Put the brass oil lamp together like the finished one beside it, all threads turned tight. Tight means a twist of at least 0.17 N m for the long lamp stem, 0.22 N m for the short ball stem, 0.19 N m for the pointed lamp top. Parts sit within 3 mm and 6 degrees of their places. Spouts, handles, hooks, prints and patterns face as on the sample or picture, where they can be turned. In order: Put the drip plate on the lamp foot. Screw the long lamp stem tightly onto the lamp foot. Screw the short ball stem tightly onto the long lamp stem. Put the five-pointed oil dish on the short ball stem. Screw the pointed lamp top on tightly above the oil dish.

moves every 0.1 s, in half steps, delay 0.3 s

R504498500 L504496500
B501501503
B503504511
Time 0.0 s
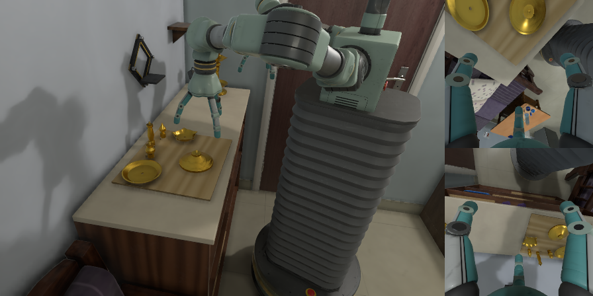C532 R546578531500600500447500415142t500418647i571541647m429541647e579535591 L493590435500600500553500585142t500582647i571459647m429459647e534520378

B506508523
B509513535
B512517546
B514521556
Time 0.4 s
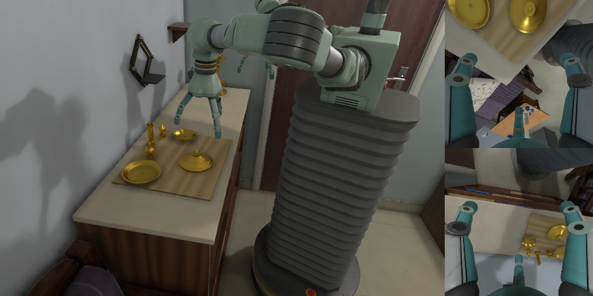C532 R544578530500600500448500414142t500418647i571541647m429541647e577535590 L494590432500600500551500586142t500582647i571459647m429459647e534520376

L500500496 B516524566
B517527573
B518529579
B519530582
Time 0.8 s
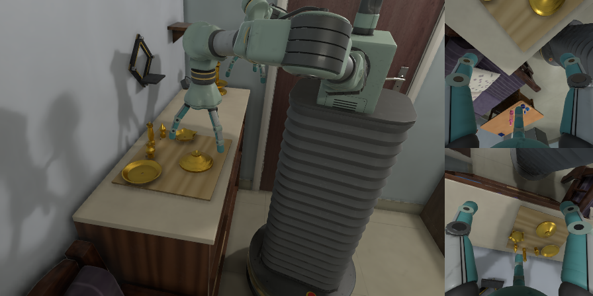C532 R530578514500600500460500408142t500418647i571541647m429541647e558535580 L493590411500600500539500592142t500582647i571459647m429459647e541520363

B520531585
B520532585
B520531584
B519530580
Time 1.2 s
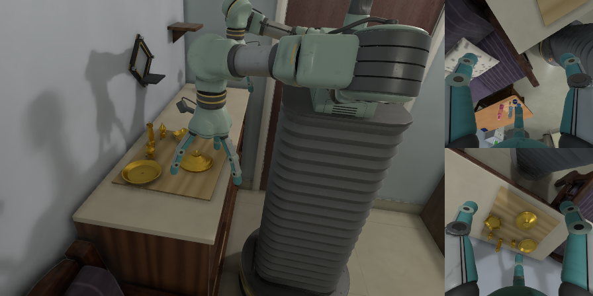C532 R514578485500600500482500402142t500418647i571541647m429541647e527535557 L500591376500600500518500598142t500582647i571459647m429459647e557520341

B518528576
B516526569
B514522561
B512518551
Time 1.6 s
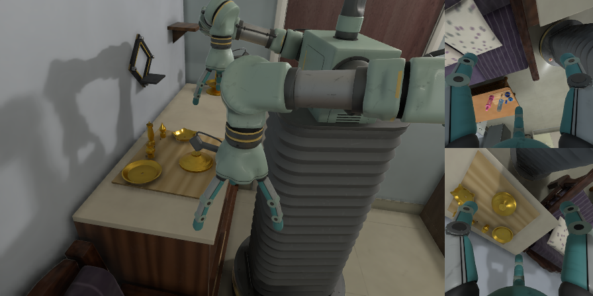C532 R503578452500600500505500400142t500418647i571541647m429541647e499535524 L515591343500600500495500600142t500582647i571459647m429459647e578520321

B510514541
B508511530
B505506518
hold
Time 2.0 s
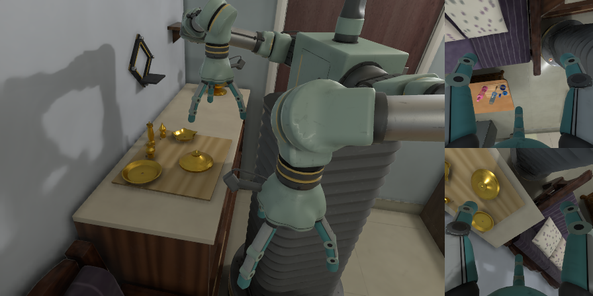C532 R501578427500600500521500402142t500418647i571541647m429541647e484535496 L531591321500600500479499598142t500582647i571459647m429459647e598520310

hold
hold
hold
R501498499
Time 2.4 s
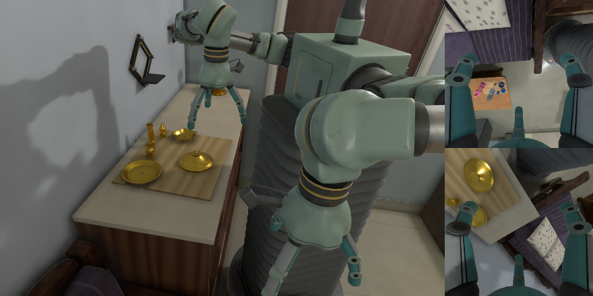C532 R501578420500600500525500403142t500418647i571541647m429541647e480535486 L535591316500600500474500597142t500582647i571459647m429459647e604520307

hold
hold
hold
hold
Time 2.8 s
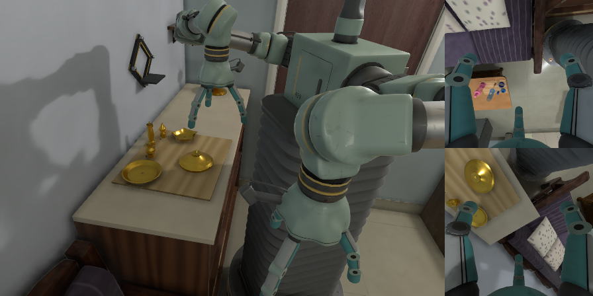C532 R501578421500600500525500403142t500418647i571541647m429541647e480535486 L535590317500600500474500597142t500582647i571459647m429459647e604520307

hold
hold
hold
hold
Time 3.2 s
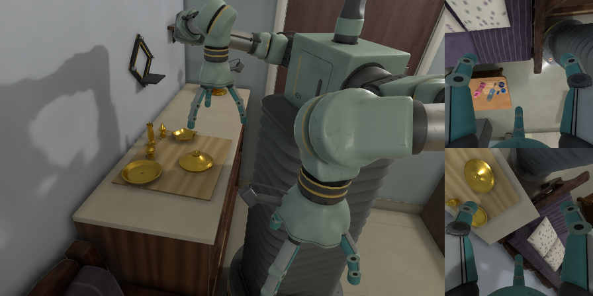C532 R501578421500600500525500403142t500418647i571541647m429541647e480535486 L535591317500600500474500597142t500582647i571459647m429459647e604520307

E495500
E477500
E447500
E411500
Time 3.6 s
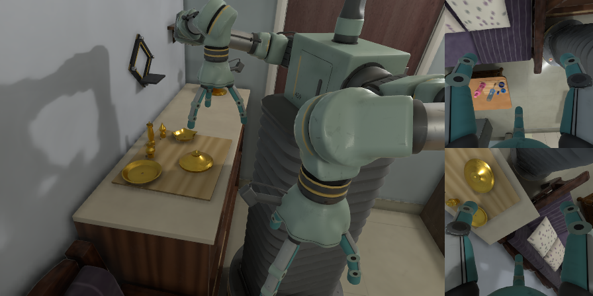C532 R501578421500600500525500403142t500418647i571541647m429541647e480535486 L535591317500600500474500597142t500582647i571459647m429459647e604520307

E380501
E358501
E350501
E355501
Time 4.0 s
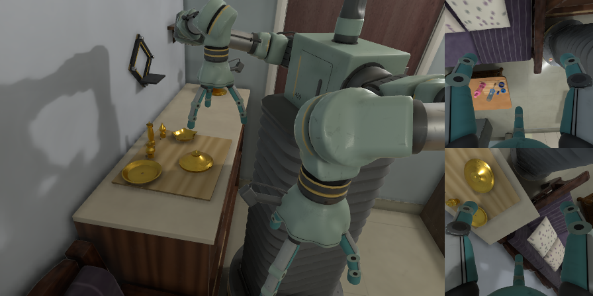C532 R501578421500600500525500403142t500418647i571541647m429541647e480535486 L535590317500600500474500597142t500582647i571459647m429459647e604520307

E374501
E405500
E443500
hold
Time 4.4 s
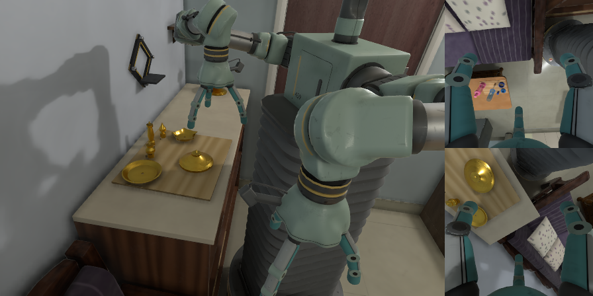C532 R501578421500600500525500403142t500418647i571541647m429541647e480535486 L535591317500600500474500597142t500582647i571459647m429459647e604520307

hold
hold
hold
hold
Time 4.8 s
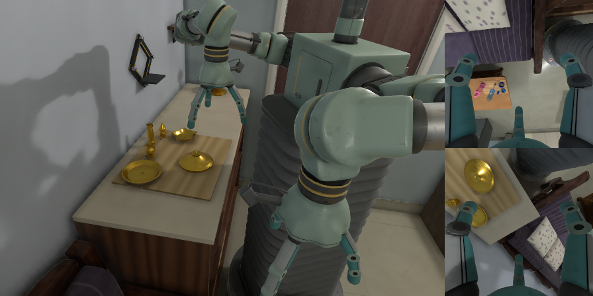C532 R501578421500600500525500403142t500418647i571541647m429541647e480535486 L535590317500600500474500597142t500582647i571459647m429459647e604520307

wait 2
R501498504500494500500
R501498504500460500500
R501498504500420500500
R503496503498388500500
R503496503498374500500
R503498503500372500500
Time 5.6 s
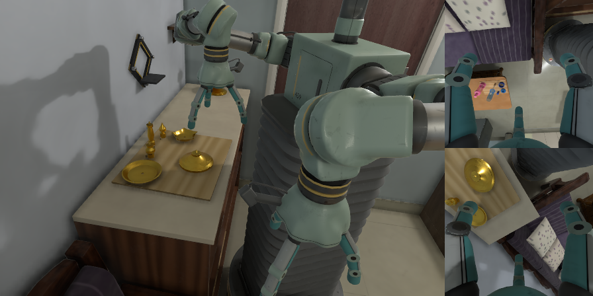C532 R501578421500600500535500406142t500418647i571541647m429541647e480533487 L535591317500600500474500597142t500582647i571459647m429459647e604520307

R501500504500376500500
R491506506500406500500
R476516512500438500500
R454534522500460500500
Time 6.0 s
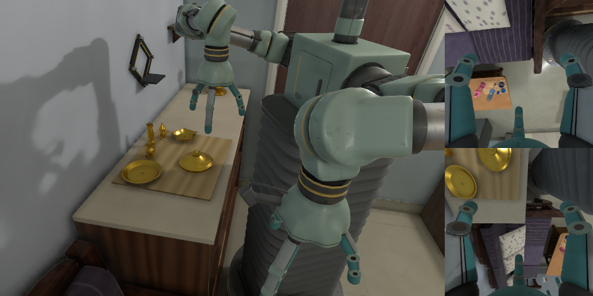C532 R501578421500600500582500443142t500418647i571541647m429541647e481530488 L535590317500600500474500597142t500582647i571459647m429459647e604520307

R434552531500462500500
R417564538500458500500
R407572540498454500500
R403574541498452500500
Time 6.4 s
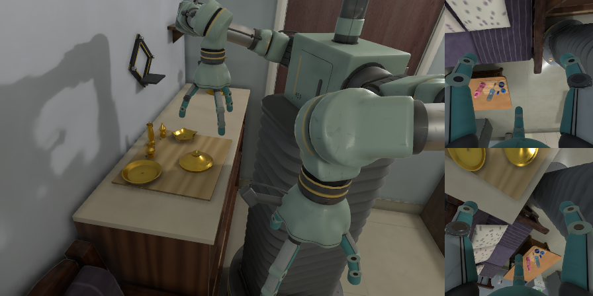C532 R497581422500600500599500485142t500418647i571541647m429541647e481528490 L535591317500600500474500597142t500582647i571459647m429459647e604520307

R403576541498450500500
R403576541500450500500
R404576543500450502500
R404576543500450502500
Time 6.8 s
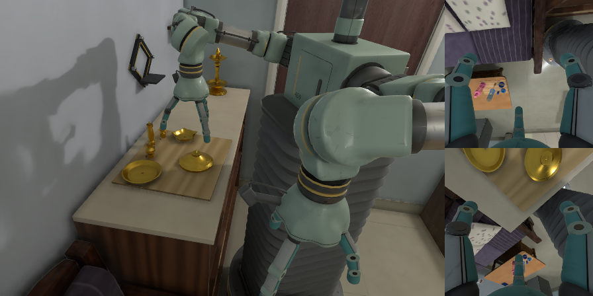C532 R483592428501600500600499509142t500418647i571541647m429541647e479534498 L535590317500600500474500597142t500582647i571459647m429459647e604520307

R404576543499450502500
R401576542498448500500
R401574542498448500500
R401574542500450502500
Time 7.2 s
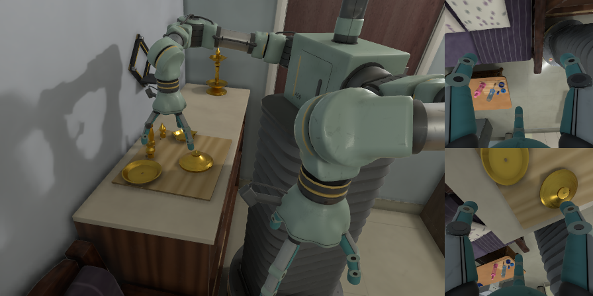C532 R467605434501600500593499537142t500418647i571541647m429541647e479540504 L535591317500600500474500597142t500582647i571459647m429459647e604520307

R407574540500452502500
R420572535500458502500
R439568528499466502500
R463560518499478502500
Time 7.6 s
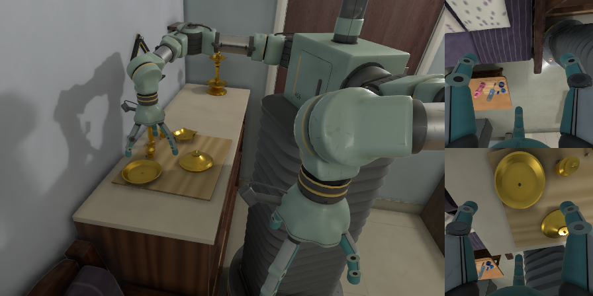C532 R450618441501600500578499562142t500418647i571541647m429541647e478547505 L535590317500600500474500597142t500582647i571459647m429459647e604520307

R482550511
R495532505
hold
hold
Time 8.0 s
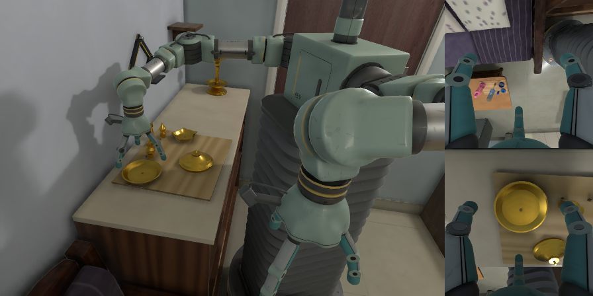C532 R438630445501600500564500577142t500418647i571541647m429541647e478554502 L535591317500600500474500597142t500582647i571459647m429459647e604520307

hold
hold
hold
hold
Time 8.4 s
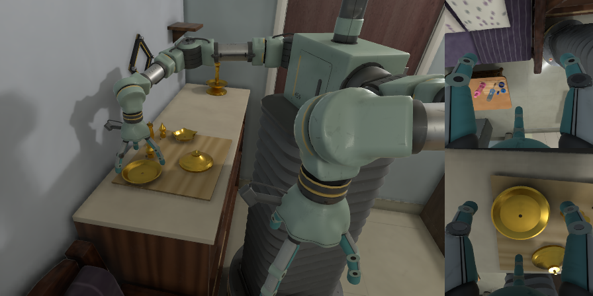C532 R437634446500600500562500578142t500418647i571541647m429541647e478557501 L535590317500600500474500597142t500582647i571459647m429459647e604520307

R503498503
R503500503
R505512503
R505528505
R508550506
R508562506
R508560506
R505546505
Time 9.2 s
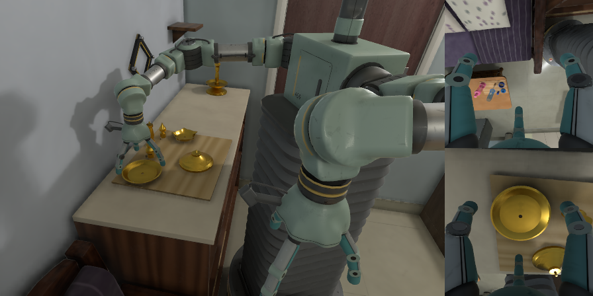C532 R438636446500600500563500578142t500418647i571541647m429541647e478558501 L535591317500600500474500597142t500582647i571459647m429459647e604520307

R503526503
hold
hold
Rt500504500i497498500m503498500
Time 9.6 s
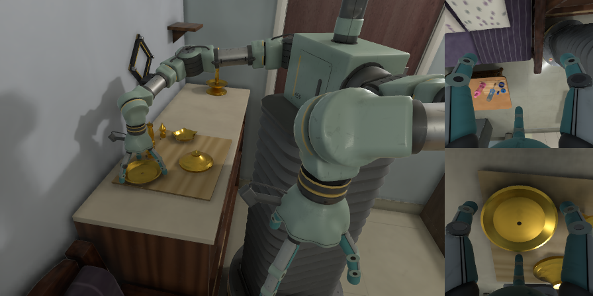C532 R438646447500600500563500578142t500418647i571541647m429541647e479564501 L535591317500600500474500597142t500582647i571459647m429459647e604520307

Rt500512500i490494500m510494500
Ri490494500m510494500
Rt500506501i499499501m501499501
Rt500509504i486491505m512493505
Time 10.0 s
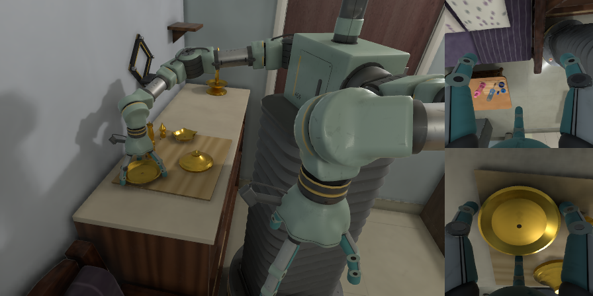C532 R438647447500600500563500578142t500421647i568539647m432539647e479565500 L535590317500600500474500597142t500582647i571459647m429459647e604520307

R502496501t500520505i470482505m529484505
Rt500527503i460476502m538478501
Ri462477502m536480501
hold
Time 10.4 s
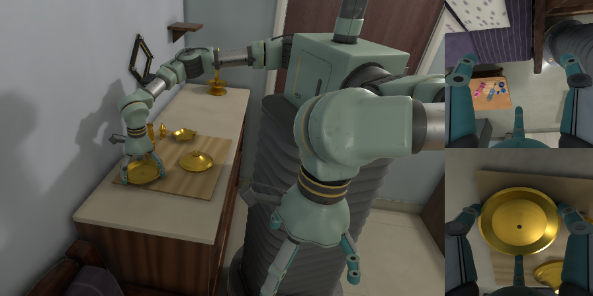C532 R438647447500600500563500578131t500427648i564538648m437536649e479565500 L535591317500600500474500597142t500582647i571459647m429459647e604520307

hold
R503484503
R505466505500498500500
R518438514500488500500
R534416526500476500500
R552402540500464500500i462476502m534481501
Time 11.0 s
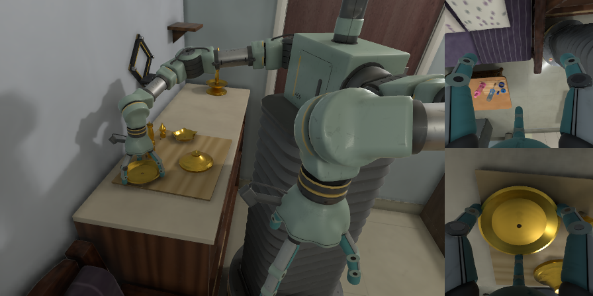C532 R438647447500600500563500578129t500427648i564537648m439535649e479565501 L535591317500600500474500597142t500582647i571459647m429459647e604520307

R564404548500456500500
R574416555500452498500
R579434560500450498500
R588456568501450498500
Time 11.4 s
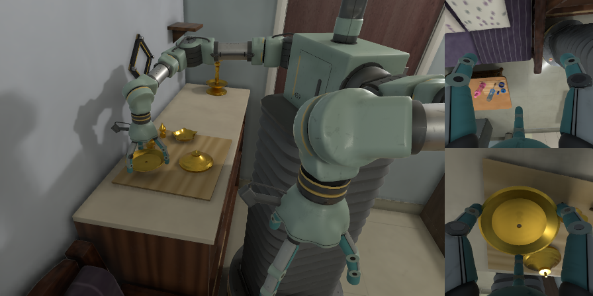C532 R443634450500600500551500586129t500427648i564537648m439535649e478557508 L535591317500600500474500597142t500582647i571459647m429459647e604520307

R595472573500450500500
R602486575500452500500
R602492577500452498500
R596498570500454498500
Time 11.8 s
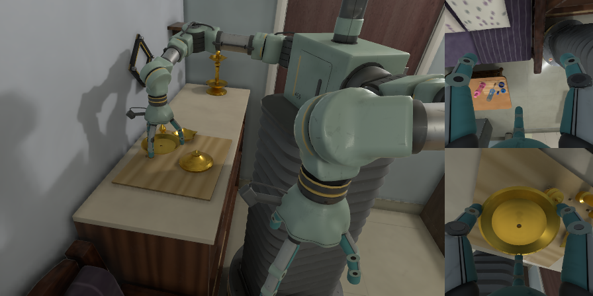C532 R456624460500600500525500597129t500427648i564537648m439535649e481547522 L535591317500600500474500597142t500582647i571459647m429459647e604520307

R584504563501458498500i463475502m534482501
R558516543500472500500
R533526525
R513524511
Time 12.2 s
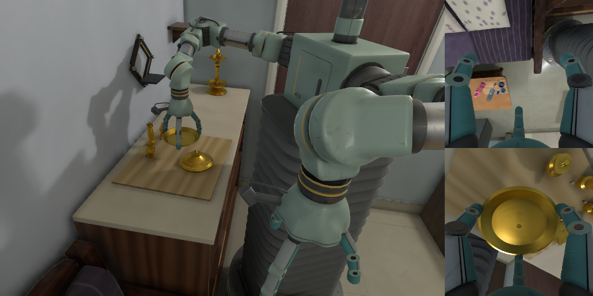C532 R473624472500600500498500600129t500427648i564537648m439535649e487545537 L535590317500600500474500597142t500582647i571459647m429459647e604520307

hold
hold
hold
hold
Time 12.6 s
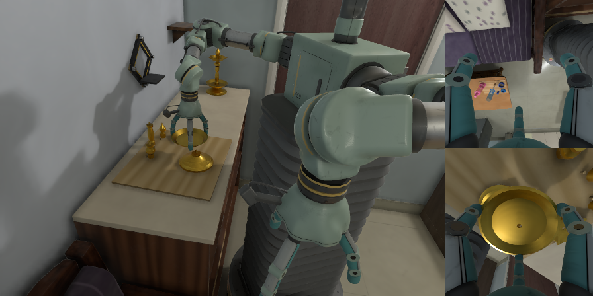C532 R478628476500600500489500599129t500427648i564536648m439535649e490547542 L535590317500600500474500597142t500582647i571459647m429459647e604520307

hold
hold
hold
Rt501528503i462475501m533481501
hold
